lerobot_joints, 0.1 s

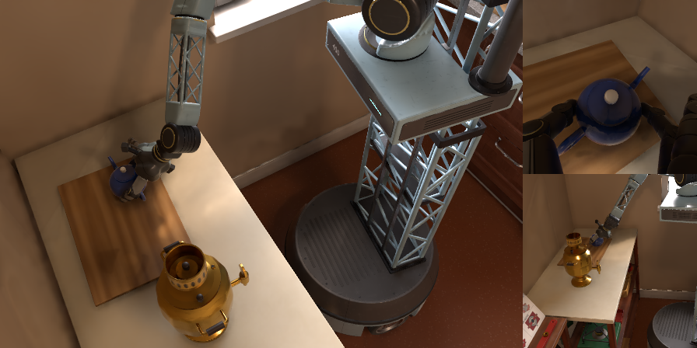R joints 52 90 44 106 19 -57 30, 758 -193 837, 63 -28 -73, -40 -92 1, 101, tips 0 -65 174, 30 125 157, 0 60 180, -30 124 157. Torso joints 759. Camera 646 802 2077, -17 -56 -81, -94 34 -4
{"j1.pos": 52.4, "j2.pos": 90.3, "j3.pos": 44.0, "j4.pos": 106.1, "j5.pos": 18.6, "j6.pos": -56.8, "j7.pos": 29.7, "grip.pos": 66, "thumb_x.pos": 0.0, "thumb_y.pos": -64.8, "thumb_z.pos": 174.5, "index_x.pos": 30.3, "index_y.pos": 124.9, "index_z.pos": 156.9, "middle_x.pos": 0.0, "middle_y.pos": 59.5, "middle_z.pos": 179.8, "ring_x.pos": -30.3, "ring_y.pos": 124.4, "ring_z.pos": 156.8, "t1.pos": 758.5}

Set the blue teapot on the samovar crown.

{"j1.pos": 52.5, "j2.pos": 90.2, "j3.pos": 44.0, "j4.pos": 106.2, "j5.pos": 18.6, "j6.pos": -56.7, "j7.pos": 29.8, "grip.pos": 56, "thumb_x.pos": 0.0, "thumb_y.pos": -39.4, "thumb_z.pos": 174.6, "index_x.pos": 30.3, "index_y.pos": 124.9, "index_z.pos": 156.4, "middle_x.pos": 0.0, "middle_y.pos": 39.2, "middle_z.pos": 179.6, "ring_x.pos": -30.3, "ring_y.pos": 124.3, "ring_z.pos": 157.1, "t1.pos": 758.6}
